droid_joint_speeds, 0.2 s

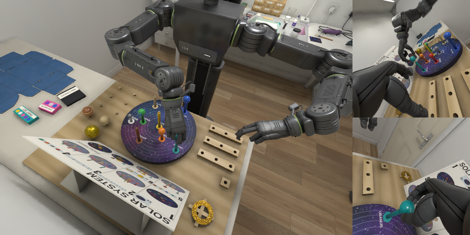R joints 86 9 -84 83 65 -64 35, 553 116 989, 0 0 -100, 73 68 0, 26, tips 13 19 104, 18 58 105, 4 58 106, -8 34 55, -18 33 50. L joints 87 88 -90 102 139 -56 -67, 456 337 1010, 14 -29 -95, -42 85 -33, 74, tips 13 4 104, 20 -82 105, 5 -83 105, -9 -34 56, -18 -33 49. Torso joints 701. Base. Camera 847 221 1488, -57 -23 -79, -45 89 6

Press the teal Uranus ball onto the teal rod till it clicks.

[-0.04, 0.00, -0.02, 0.00, -0.04, 0.03, 0.01, 0.86, 0.000, 0.000, 0.000, 0.000, 0.000, 0.000, 0.000, 0.000, 0.000, 0.000, 0.000, 0.000, 0.000, 0.000, 0.000, 0.00, 0.00, 0.00, 0.00, 0.00, 0.00, 0.00, 0.08, 0.000, 0.000, 0.000, 0.000, 0.000, 0.000, 0.000, 0.000, 0.000, 0.000, 0.000, 0.000, 0.000, 0.000, 0.000, 0.000, 0.000, 0.000, 0.00]
